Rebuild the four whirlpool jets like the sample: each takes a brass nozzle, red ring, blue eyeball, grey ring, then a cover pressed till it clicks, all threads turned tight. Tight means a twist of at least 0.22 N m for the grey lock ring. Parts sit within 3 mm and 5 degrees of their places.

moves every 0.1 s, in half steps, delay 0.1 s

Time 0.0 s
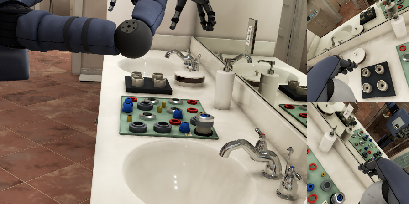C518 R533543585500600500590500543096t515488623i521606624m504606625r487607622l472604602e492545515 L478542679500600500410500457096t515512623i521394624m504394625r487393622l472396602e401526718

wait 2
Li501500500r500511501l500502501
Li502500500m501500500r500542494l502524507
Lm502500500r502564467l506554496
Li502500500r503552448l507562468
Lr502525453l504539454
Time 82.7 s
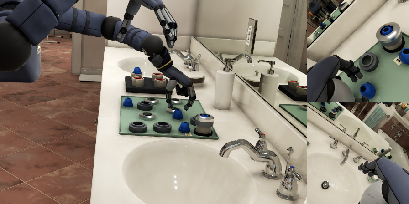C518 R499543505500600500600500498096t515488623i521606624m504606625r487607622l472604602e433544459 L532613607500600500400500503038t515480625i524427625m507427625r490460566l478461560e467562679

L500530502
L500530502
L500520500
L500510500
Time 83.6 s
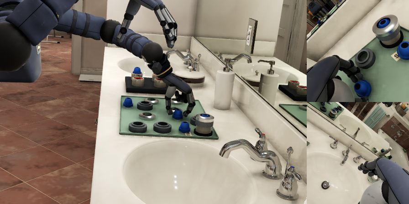C518 R499543505500600500600500498096t515488623i521606624m504606625r487607622l472604602e433544459 L532619607500600500400500503037t515479625i524427625m507428625r490460566l478461560e467565678

Lt500495500i500506500m500505500
Lt500495500i500506500m500505500
Lt500500499i500506500m500501500
Li500507499
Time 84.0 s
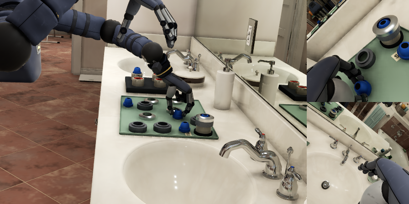C518 R499543505500600500600500498096t515488623i521606624m504606625r487607622l472604602e433544459 L532619607500600500400500503025t515473625i524434626m507433626r490460566l478461560e467565678

Lt500494499i500503499m499504499
Lt501488498i499503499m499505498r500500498l501500498
Lt501489498i499501499r500500497
L500498502t501490498i499503499l501500497
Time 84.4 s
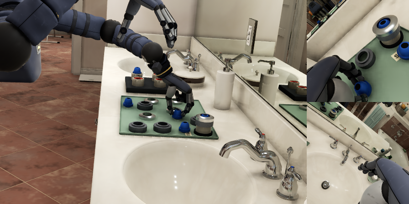C518 R499543505500600500600500498096t515488623i521606624m504606625r487607622l472604602e433544459 L532619607500600500400500503024t515473625i524435626m506434626r490460565l479461559e467565678

L499488508t501490498m500505498r500500497l501500497
L498476518500498500500i499505499m500506498r500500497
L494468542500494500500r500500497l500500498
L490466569500492500500r500500497l500500498e481478552
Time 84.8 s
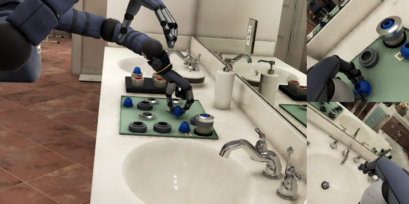C518 R499543505500600500600500498096t515488623i521606624m504606625r487607622l472604602e433544459 L532616610500600500400500502023t515472625i524435626m506433626r490460561l479461555e466564680

L486466597500490502500l500500498e465472576
L484470617500486502500t501490498m500507498r500499497l500499498e454478584
L482474627500484500500l500499498e443484587
L482476627500486500500t501489497m500507497e438484582
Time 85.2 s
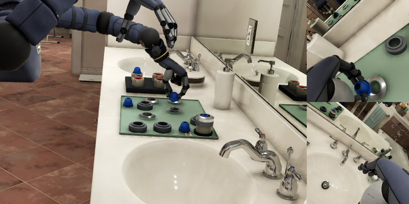C518 R499543505500600500600500498096t515488623i521606624m504606625r487607622l472604602e433544459 L529609632500600500400500493023t515472625i523435626m506433626r490460558l479460553e459559695

L482480627500486500500r500499499l500499499e433484577
L482484627500486502500i500505498l500499499e432484569
L482484627500486502500r499499499
L482484627500486500500r499499499l500499499
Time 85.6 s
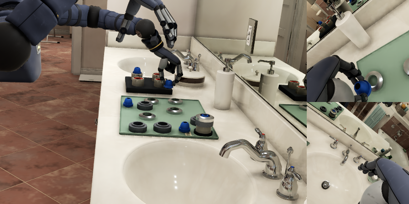C518 R499543505500600500600500498096t515488623i521606624m504606625r487607622l472604602e433544459 L525605659500600500402500482023t515472624i524435625m506433626r490459557l478459552e445556711

L482488629502486500500t501488497i499505499
L482490629502486500500m500507497r500498499
L482492629500484500500i499506499e432486537
L482494627500484500500i499507498
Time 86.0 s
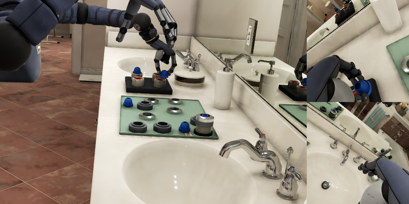C518 R499543505500600500600500498096t515488623i521606624m504606625r487607622l472604602e433544459 L521602687500600500404500472022t515472624i524435625m506435625r490457556l478458551e430555722

L484496617500486500500
L486500603500490500500
L489504581502492500500
L492506557502492500500
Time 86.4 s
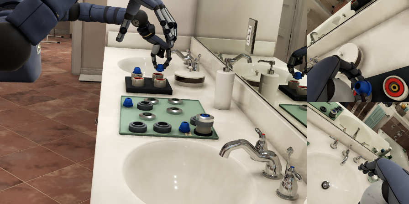C518 R499543505500600500600500498096t515488623i521606624m504606625r487607622l472604602e433544459 L518602711500600500407500463022t515472624i524435625m506436625r490457556l478458551e418553727

L496504530
hold
L500500500
hold
L500502500
